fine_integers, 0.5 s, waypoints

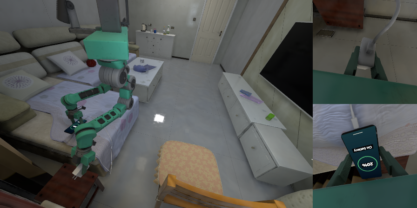R 368 125 548, 6 9 -99, -89 45 -1, 74. L 194 563 643, 25 35 -90, -81 59 0, 27. Base. Camera -94 864 1334, -21 -75 -63, -98 20 9
36763,12546,54836,-15911,25968,702,7399,19426,56306,64325,-12381,24340,2823,2709,0,0,0

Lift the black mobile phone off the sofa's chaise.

38700,18175,74158,-11883,25498,2063,6495,14025,57230,77953,-11471,23411,3395,2,-6,-4,0
